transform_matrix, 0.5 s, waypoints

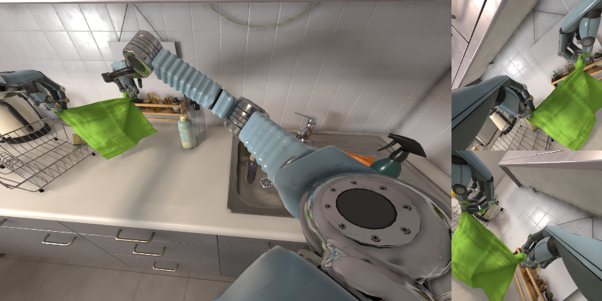R 746 -144 288, 25 2 -97, 96 10 25, 0, tips 15 80 126, 25 93 127, 7 95 128, -11 90 123, -28 93 107. L 765 51 289, 25 -8 -97, -92 30 -26, 0, tips 16 -79 126, 25 -88 127, 7 -90 127, -11 -90 122, -28 -93 106. Camera 104 -55 483, 58 -49 -65, -65 -76 0
right matrix: -0.099 0.963 0.251 0.746 0.995 0.097 0.021 -0.144 -0.004 0.252 -0.968 0.288; gripper: 0.000; thumb: 0.015 0.080 0.126; index: 0.025 0.093 0.127; middle: 0.007 0.095 0.128; ring: -0.011 0.090 0.123; little: -0.028 0.093 0.107
left matrix: -0.309 -0.919 0.247 0.765 -0.951 0.298 -0.080 0.051 -0.001 -0.259 -0.966 0.289; gripper: 0.000; thumb: 0.016 -0.079 0.126; index: 0.025 -0.088 0.127; middle: 0.007 -0.090 0.127; ring: -0.011 -0.090 0.122; little: -0.028 -0.093 0.106

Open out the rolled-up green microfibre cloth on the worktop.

right matrix: -0.099 0.963 0.251 0.633 0.995 0.097 0.021 -0.133 -0.004 0.252 -0.968 0.142; thumb: 0.018 0.096 0.120; index: 0.023 0.084 0.124; middle: 0.006 0.088 0.125
left matrix: -0.309 -0.918 0.247 0.654 -0.951 0.299 -0.080 0.062 -0.001 -0.259 -0.966 0.142; thumb: 0.017 -0.090 0.121; index: 0.022 -0.081 0.124; middle: 0.006 -0.085 0.125
